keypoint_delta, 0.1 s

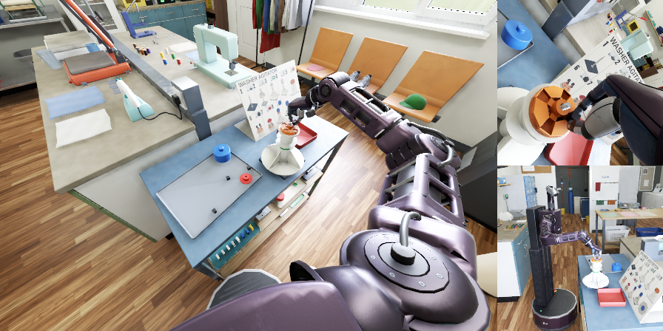R 177 397 535, 10 99 11, -67 -1 74, 3, tips 13 29 104, 13 51 106, 5 38 55, -8 36 48, -18 34 44. Base. Head -22 51. Camera 1422, 0 78 62, 100 0 0

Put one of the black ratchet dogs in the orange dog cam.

R511502511478502486485502479t501508497i501492498m500499500r500499501l500500500 B500500500
